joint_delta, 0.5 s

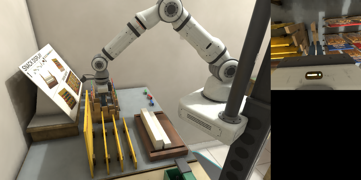R joints -56 44 88 -1 48 -9, 397 503 80, 1 0 -100, 91 -42 1, 5. Torso joints 495. Base. Camera -288 836 537, 70 -55 -45, -62 -79 0

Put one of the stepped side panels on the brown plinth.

R496417519500563503495 B500500500
